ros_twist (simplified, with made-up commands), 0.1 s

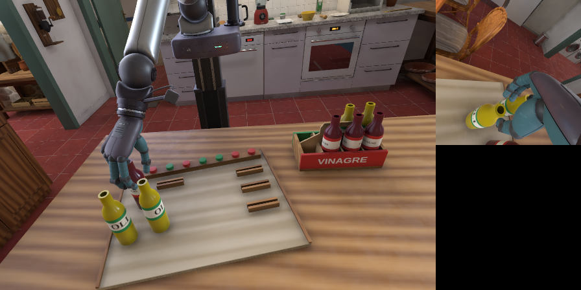R 739 -84 207, 0 0 -100, 93 -37 0, 38, tips 14 20 124, 24 74 125, 7 74 125, -10 40 66, -22 39 60. Base. Camera 1122 165 559, -81 -11 -58, -5 99 -12

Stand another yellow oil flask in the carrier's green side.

twist: {linear: {x: -0.003, y: 0.018, z: -0.060}, angular: {x: 0.00, y: 0.00, z: 0.00}}
gripper: {position: 0.039}
thumb: {thumb_x: 0.000, thumb_y: 0.000, thumb_z: 0.000}
index: {index_x: 0.000, index_y: 0.000, index_z: 0.000}
middle: {middle_x: 0.000, middle_y: 0.000, middle_z: 0.000}
ring: {ring_x: 0.000, ring_y: 0.000, ring_z: 0.000}
little: {little_x: 0.000, little_y: 0.000, little_z: 0.000}
cmd_vel: {linear: {x: 0.000, y: 0.000}, angular: {z: 0.00}}
